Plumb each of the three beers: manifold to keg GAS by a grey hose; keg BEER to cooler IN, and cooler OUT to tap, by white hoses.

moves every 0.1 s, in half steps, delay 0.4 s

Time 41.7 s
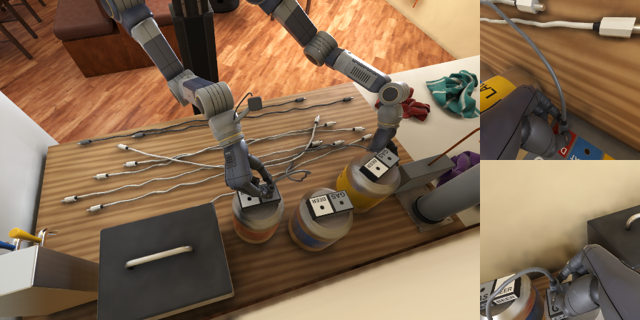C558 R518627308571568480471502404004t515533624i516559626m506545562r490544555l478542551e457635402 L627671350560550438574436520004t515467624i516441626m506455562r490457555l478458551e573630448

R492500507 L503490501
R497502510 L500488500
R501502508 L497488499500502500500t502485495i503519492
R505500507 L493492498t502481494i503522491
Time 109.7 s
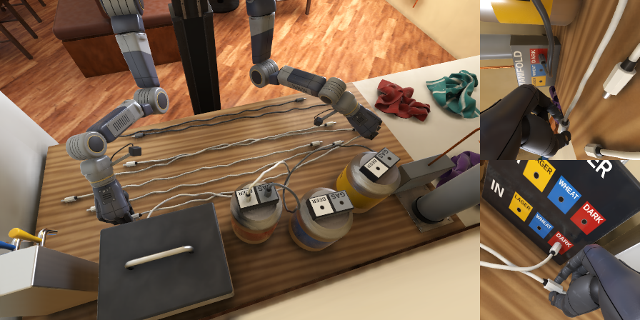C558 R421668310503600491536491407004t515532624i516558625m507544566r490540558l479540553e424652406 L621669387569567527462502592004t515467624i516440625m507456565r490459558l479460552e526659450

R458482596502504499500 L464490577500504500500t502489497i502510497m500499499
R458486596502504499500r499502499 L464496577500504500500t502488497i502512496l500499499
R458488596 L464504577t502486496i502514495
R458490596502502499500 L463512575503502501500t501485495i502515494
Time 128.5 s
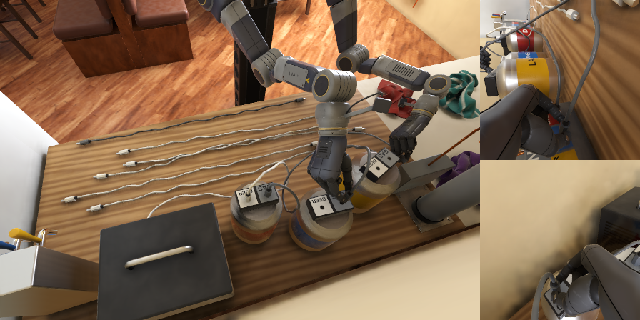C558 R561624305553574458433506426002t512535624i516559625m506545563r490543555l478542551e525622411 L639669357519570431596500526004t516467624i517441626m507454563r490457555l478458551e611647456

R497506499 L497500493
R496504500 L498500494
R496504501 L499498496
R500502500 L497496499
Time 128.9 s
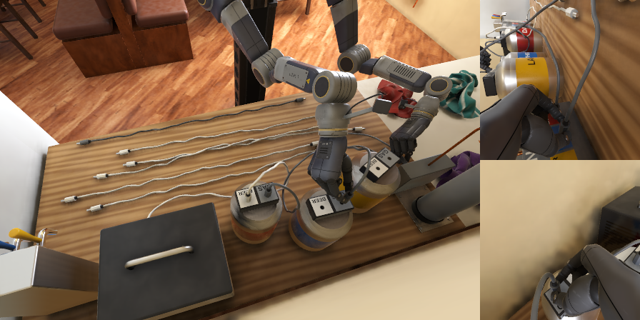C558 R561625304553574458433506426002t512535624i516559625m506545563r490543555l478542551e525622411 L639670355518570431597500525004t516467624i517441626m507454563r490457555l478458551e612646454

L496496500
R497504499 L496500500
R493504498 L497504499
R490504502 L503504501
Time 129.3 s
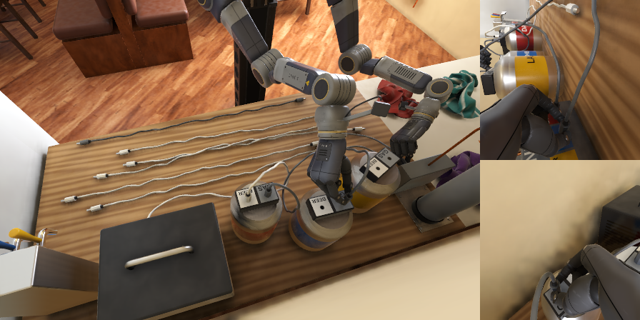C558 R561626304553574458433506426002t513535624i516559625m506545563r490543555l478542551e524622411 L639670354518570431597500526004t516467624i517441626m507454563r490457555l478458551e612645454

R491504506 L507500502500502500500
R497504510 L507496502
R502504510 L504492500
R505504507 L500490500
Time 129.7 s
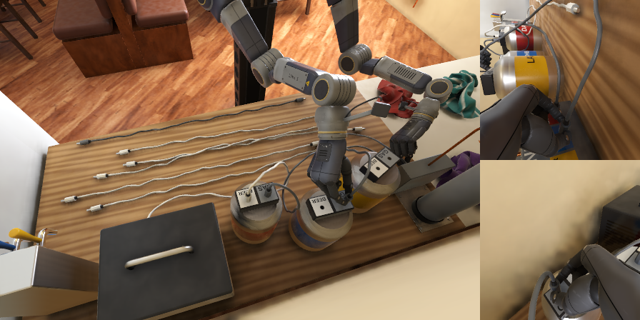C558 R561626304553574458433506426003t513534624i516559625m506545563r490543555l478542551e524622411 L639671354518570431597500526004t516467624i517441626m507454563r490457555l478458551e612645454

R509504505501500502500 L496490500t503485495i502516494
R509504501t504531486 L493494498t503482493i502519492
R506506498500500500500 L492500497500502500500t503483494i502518493
R499506496 L493504498t501486496i501514495
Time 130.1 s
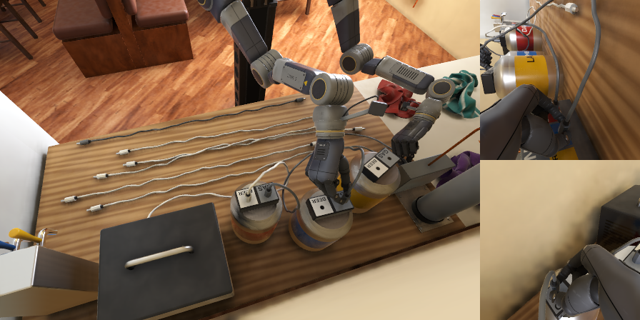C558 R560626304553573458433506426003t514534625i516559625m506545563r490543555l478542551e524623412 L640670354517570430597500524004t516467624i517441626m507454563r490457555l478458551e613644453

R494508496501500502500 L497504499
R494510500499500503500 L501502497500502500500
R495514504499500503500 L505498496500504500500t499486495
R498518505497500503500 L506498493500504500500t499484495i502516495
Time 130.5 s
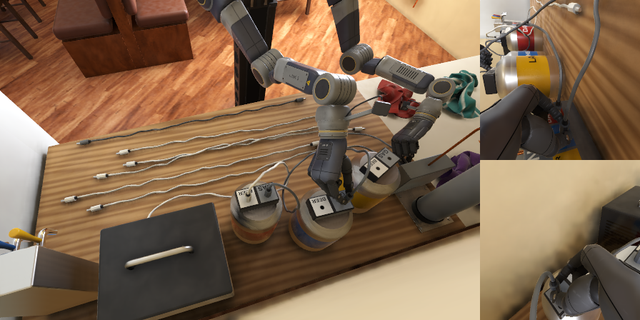C558 R562626304553573457433505426003t513534624i516559625m506545563r490543555l478542551e524623411 L639669353517570430597500524004t518467624i516441626m507454563r490457555l478458551e613644453

R498522505496500506500 L505496491500504500500t499481494i503519493
R499526503498500507500 L505496490500504500500t500479492i504522490
R500530500500500506500 L506498487t500477491i505526488
R500528500501500504500t501531486 Lt499474489i505528487
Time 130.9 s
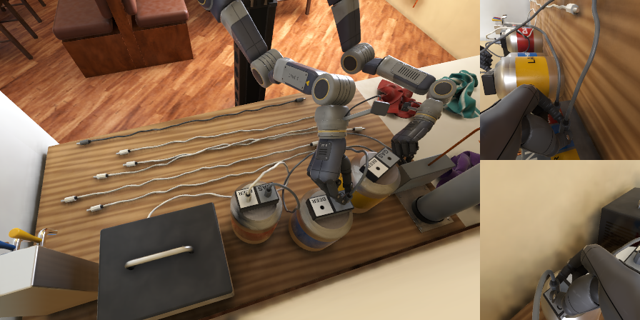C558 R561626304552573456433503426003t514534625i516559625m506545563r490543555l478542551e524624412 L639670353515570430598501522004t518467624i516441626m507454563r490457555l478458551e614642451

R500526500 L501500491t499471487i504531484
R502518499508498499500 L499498496499498498500
R502512499511498496500t498531486i506470485 L496500501500496500500
L497500503500496500500
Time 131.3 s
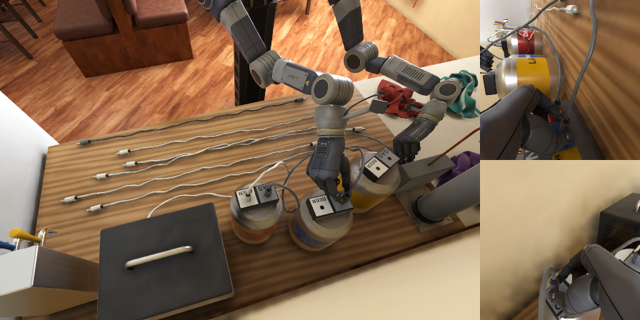C558 R561627305550573453433498426002t517535625i516559625m506545563r490543555l478542551e523626413 L640670352513570430598501519003t519466624i517441626m507454563r490457555l478458551e615640450

R501512502504500500500
Lt499479491i504524489m500500499
Lt498487495i502516494
Lt498488496i503515495
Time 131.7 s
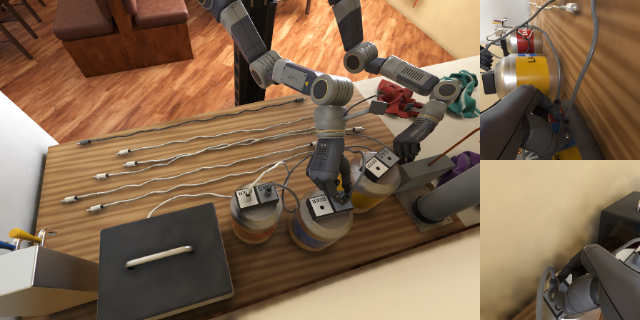C558 R561626304551573455433501426002t517535625i516559625m506545563r490543555l478542551e524625412 L640670352514570430598501521003t518466624i517441626m507454563r490457555l478458551e615641450

hold
Rt499531486 Lt499486496
R500508500506500498500
R500502500507500497500
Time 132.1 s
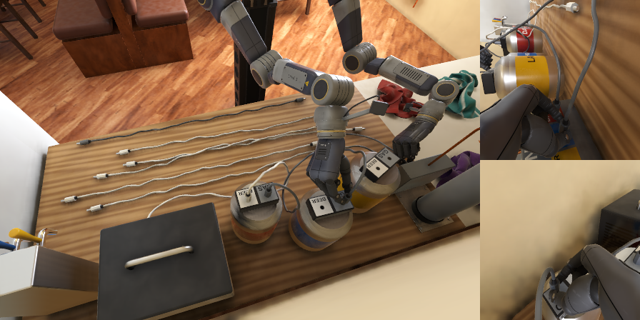C558 R561626304552573455433502426002t516535624i516559625m506545563r490543555l478542551e524624412 L640670352515570430598500522004t517467624i516441625m507454562r490457555l478458551e614642451

R498498501506500498500
R497494503504500499500
R497490503
R497486503t512529488
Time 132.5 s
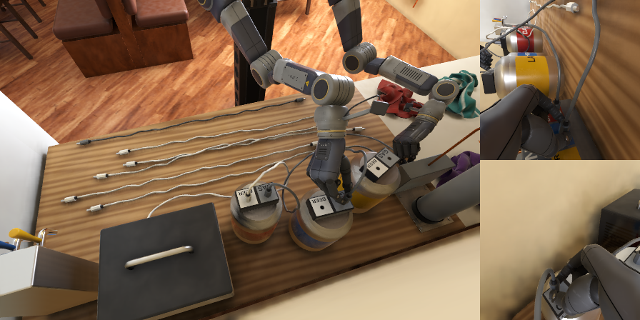C558 R561626304552573456433504426002t514535624i516559625m506545563r490543555l478542551e524624412 L640670352515570430598500522005t516468624i517441626m507454562r490457555l478458551e614642451

R498488505t519528489i504475487
R498490507t521527490i504477488
hold
hold
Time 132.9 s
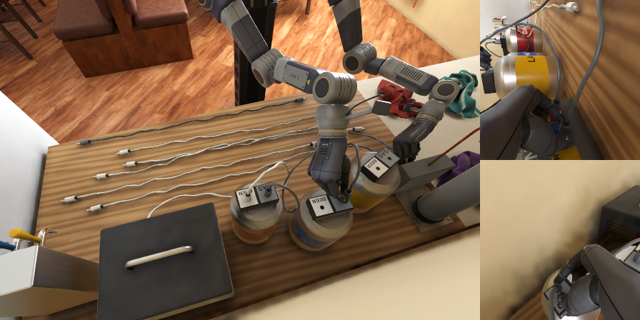C558 R561625304553574458433507426000t500538621i517555624m506545563r490543555l478542551e525622411 L640670352515570430598500522005t516468624i517441626m507454562r490457555l478458551e614642451

Rt522516497i502486493
Rt508499502i498506504
R496498501t508502500i499504503
Rt506489507i497516509m500498512r500497511l501497509
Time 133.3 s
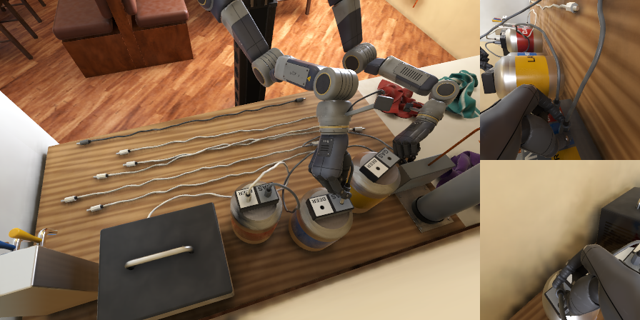C558 R561623305553574458433506426000t495545618i518550623m506545563r490543555l478542551e525622411 L640670352515570430598500522005t516468624i517441626m507454562r490457555l478458551e614642451

Rt506488507i497515509
Ri498512507
Rt507496502i499505502m500500503r500500502
Rt507496502i499505502m500500497r500500497l500500497
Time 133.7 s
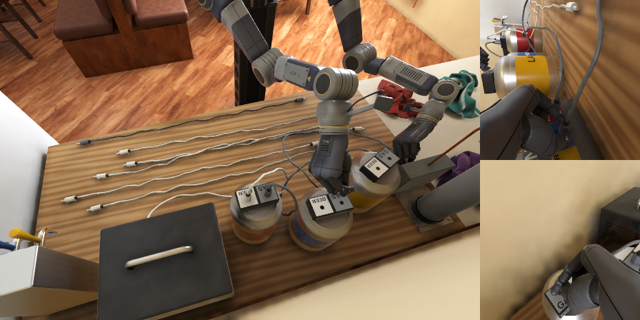C558 R561623305553574458433506426000t509554618i520537617m506545563r490543556l478542551e525622411 L640670352515570430598500522005t516468624i517441626m507454562r490457555l478458551e614642451

Rt507497502i500504502l500500497
Rt506497502m500500497r500500497
Rt506493503i500509503l500501499
Rm500499500r500500501l500500501
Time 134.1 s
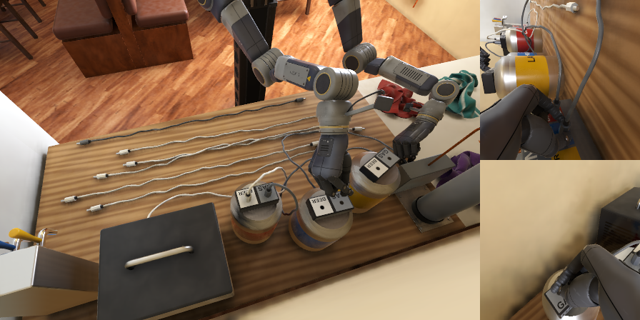C558 R561623305553574458433506426000t508550621i518542622m506544574r490540566l479539559e525622411 L640670352515570430598500522005t516468624i517441626m507454562r490457555l478458551e614642451

Rt505493503m500499502r500500502l501500502 Lt500492498i501507498
Rr500500502 L496498501497498499500t501500500i500501500
Rm500500502r500500502l500500502 Lt500501500i500499500
Ri500507503 Lt500503500i500497500
Rt504495502m500500501l500500501
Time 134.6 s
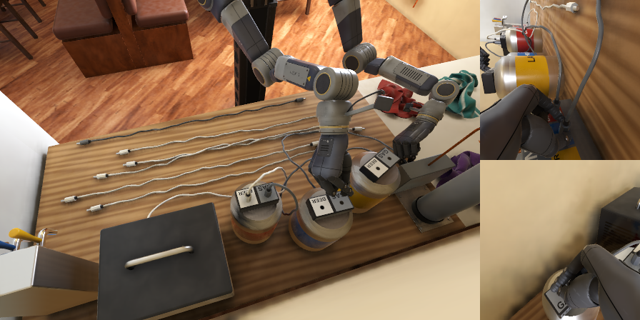C558 R561623305553574458433506426000t508549621i519544623m506544571r490540563l478539557e525622411 L640670352515570430598500522005t516468624i517441626m507454562r490457555l478458551e614642451

Ri501507503m500500501
Rt504499500i502503501m499500500 Lt499499500i499498500m500501503r500501502l500501501
Rm500500498r500500498l500500498 Lm500502507r501504504l501503503
Rt503495502i500505502 L497500503499498498500m500502507r500501505l500501504
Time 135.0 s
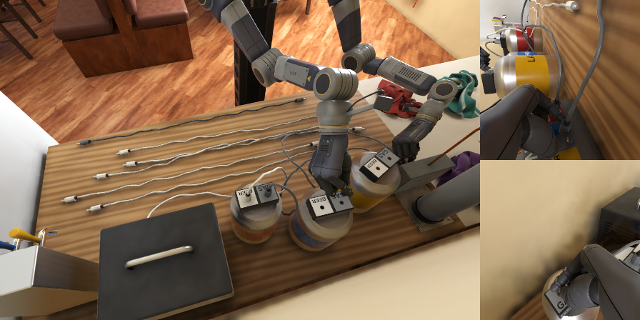C558 R561623305553574458433506426000t508548622i519544623m506543573r490540566l479539559e525622411 L640670352516569430597500523009t516471625i517439626m507454562r490457555l478458551e614643452

Rt503497501i500506502m500500499r500500499l500500499 L498500505497494499500m500501506r500501503l501501503
Rm500500501 L498500505496492500500m499500505r500500502l501500502
Rr500500501l500500501 L494502513496494500500m499499503r500499504l500500503
L492502523497494499500m500500502r500500504l500500503
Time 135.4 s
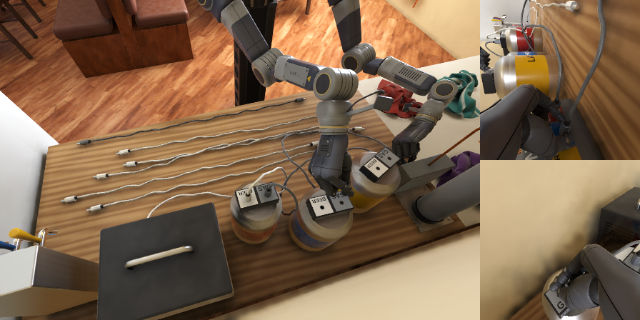C558 R561623305553574458433506426000t509547621i521544623m506543573r490540565l479539558e525622411 L640670352516569430597500523009t515470625i516437626m507456567r490459558l478460553e614643452

Rt502498501i501504502 L491500527m500500502r500500503l500500503
Rm500500499 L492498524r500500502
Rr500500499l501500499 L493498516r500500501
Rt502500500i501502501m500500498r499501498 Lr500501501l501500501
